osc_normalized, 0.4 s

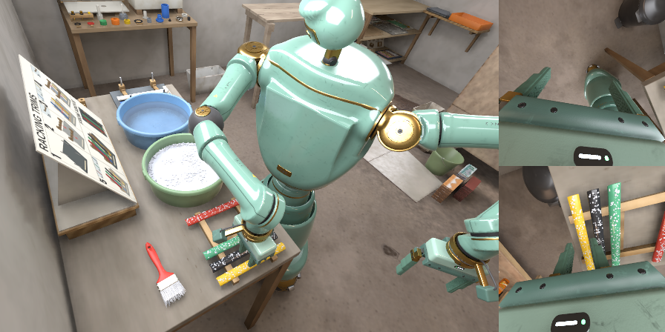R 509 97 875, 0 0 -100, -35 -94 0, 32. L 300 471 936, 1 0 -100, 34 -94 0, 110. Base. Camera 823 216 1520, -63 -33 -70, -59 79 15

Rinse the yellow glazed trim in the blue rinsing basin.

[-0.144, 0.057, -0.346, 0.017, -0.001, 0.000, 0.42, 0.000, 0.000, 0.000, 0.000, 0.000, 0.000, -1.00, 0.000, 0.000, 0.000]
